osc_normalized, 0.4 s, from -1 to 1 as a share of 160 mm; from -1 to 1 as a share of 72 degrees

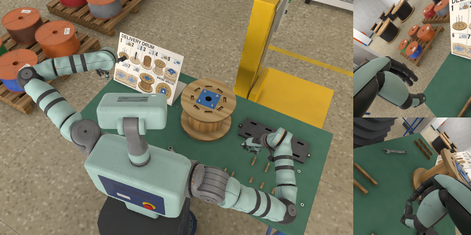R 355 -351 133, 0 1 -100, 17 98 1, 4, tips 14 26 90, 15 50 91, 5 36 58. L 398 375 348, 0 0 -100, -41 -91 0, 27, tips 13 -20 104, 18 -59 105, 3 -59 105. Base. Camera -332 -259 1289, 54 21 -82, 34 -94 -1

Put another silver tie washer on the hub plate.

[0.096, 0.160, 0.102, 0.000, 0.000, 0.000, 0.95, 0.000, 0.000, 0.000, 0.000, 0.000, 0.000, 0.000, 0.000, 0.000, 0.000, 0.000, 0.000, 0.000, 0.000, 0.000, 0.34, 0.000, 0.000, 0.000, 0.000, 0.000, 0.000, 0.000, 0.000, 0.000, 0.000, 0.000, 0.000]
